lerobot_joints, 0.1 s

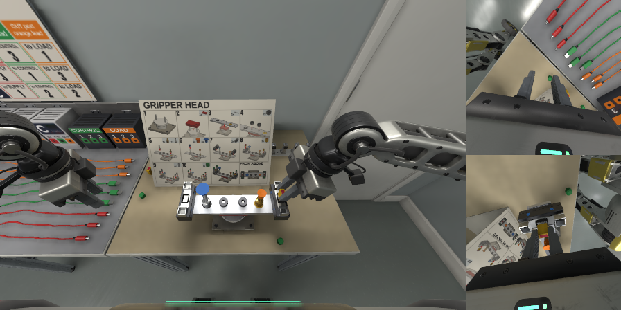R joints 69 60 -80 133 -96 72 160, 312 -133 993, -1 34 -94, -100 -1 1, 19. L joints 89 90 -99 130 -97 82 163, 301 350 990, 0 0 -100, 84 54 0, 34. Torso joints 490. Base. Head 0 49. Camera 118 0 1360, 66 0 -75, 0 -100 0
{"right_j1.pos": 69.5, "right_j2.pos": 60.3, "right_j3.pos": -80.2, "right_j4.pos": 133.0, "right_j5.pos": -95.9, "right_j6.pos": 72.2, "right_j7.pos": 160.1, "right_grip.pos": 17, "left_j1.pos": 88.8, "left_j2.pos": 90.1, "left_j3.pos": -99.1, "left_j4.pos": 129.9, "left_j5.pos": -96.7, "left_j6.pos": 81.9, "left_j7.pos": 163.1, "left_grip.pos": 31, "t1.pos": 490.0, "forward.pos": 0.0, "left.pos": 0.0, "turn_left.pos": 0.0, "pan.pos": 0.0, "tilt.pos": 48.8}

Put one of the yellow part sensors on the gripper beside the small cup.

{"right_j1.pos": 69.0, "right_j2.pos": 60.2, "right_j3.pos": -80.6, "right_j4.pos": 132.9, "right_j5.pos": -96.7, "right_j6.pos": 71.8, "right_j7.pos": 160.1, "right_grip.pos": 0, "left_j1.pos": 88.8, "left_j2.pos": 90.1, "left_j3.pos": -99.1, "left_j4.pos": 129.8, "left_j5.pos": -96.7, "left_j6.pos": 81.8, "left_j7.pos": 163.1, "left_grip.pos": 31, "t1.pos": 490.0, "forward.pos": 0.0, "left.pos": 0.0, "turn_left.pos": 0.0, "pan.pos": 0.0, "tilt.pos": 48.7}
